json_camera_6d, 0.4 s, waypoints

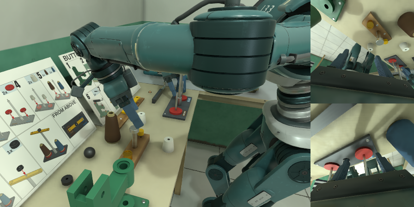R 116 -63 1002, 36 91 19, 53 -37 76, 75. L -52 28 525, 41 76 50, -22 -45 87, 76. Base. Camera 445, 3 -89 -45
{"right": {"position": [0.116, -0.063, 1.002], "rotation": [-0.767, 0.169, 0.619, 0.533, -0.369, 0.761], "gripper": 0.075}, "left": {"position": [-0.052, 0.028, 0.525], "rotation": [-0.884, 0.468, 0.013, -0.224, -0.446, 0.867], "gripper": 0.076}, "base": [0.000, 0.000, 0.000]}

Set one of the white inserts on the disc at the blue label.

{"right": {"position": [0.045, -0.076, 1.013], "rotation": [-0.675, 0.120, 0.728, 0.668, -0.319, 0.672], "gripper": 0.069}, "left": {"position": [-0.052, 0.028, 0.525], "rotation": [-0.884, 0.468, 0.013, -0.224, -0.446, 0.867], "gripper": 0.076}, "base": [0.000, 0.000, 0.000]}
